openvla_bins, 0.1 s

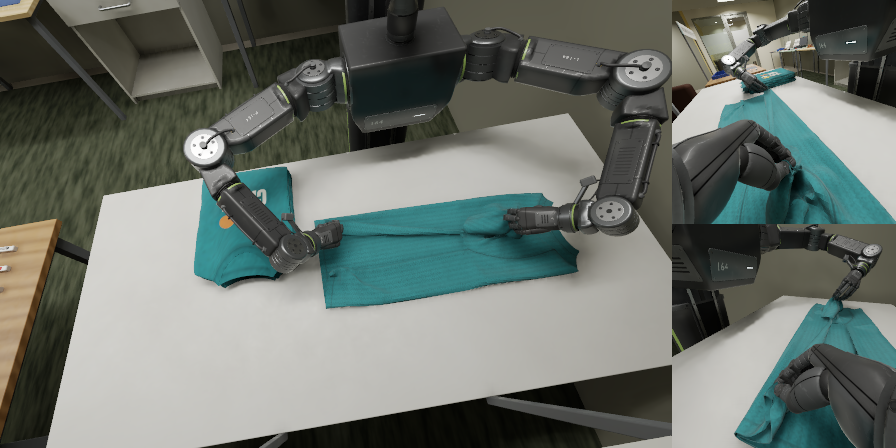R -19 3 856, -3 -21 98, 99 -17 -1, 0, tips 15 42 101, 18 51 107, 5 47 106, -10 41 103, -23 42 91. L 457 -26 784, 0 -4 100, 100 -9 0, 0, tips 10 -43 100, 19 -45 105, 6 -49 107, -11 -40 103, -23 -42 92. Base. Camera 815, -8 -44 -89

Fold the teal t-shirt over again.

128 126 127 126 128 128 0 128 128 128 128 128 128 128 128 128 128 128 128 128 128 128 127 122 125 127 129 127 0 128 128 128 128 128 128 128 128 128 128 128 128 128 128 128 128 128 128
